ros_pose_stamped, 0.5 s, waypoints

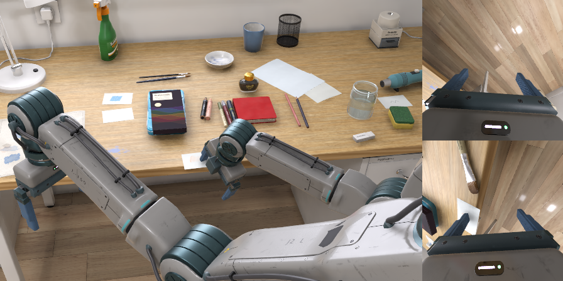R 664 -182 -12, 40 -15 -90, -84 32 -43, 110. L 724 240 194, 0 0 -100, 0 100 0, 110. Camera 111 604 874, 46 -63 -62, -80 -59 1
right_pose: {position: {x: 0.6637, y: -0.1820, z: -0.0124}, orientation: {x: -0.553, y: 0.803, z: -0.181, w: 0.126}}
right_gripper: {position: 0.1100}
left_pose: {position: {x: 0.7241, y: 0.2402, z: 0.1939}, orientation: {x: 0.000, y: -1.000, z: 0.000, w: 0.001}}
left_gripper: {position: 0.1100}

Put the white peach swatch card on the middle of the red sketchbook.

right_pose: {position: {x: 0.6560, y: -0.1779, z: -0.0157}, orientation: {x: -0.551, y: 0.805, z: -0.178, w: 0.125}}
left_pose: {position: {x: 0.7245, y: 0.2402, z: 0.1935}, orientation: {x: 0.000, y: -1.000, z: -0.001, w: 0.001}}
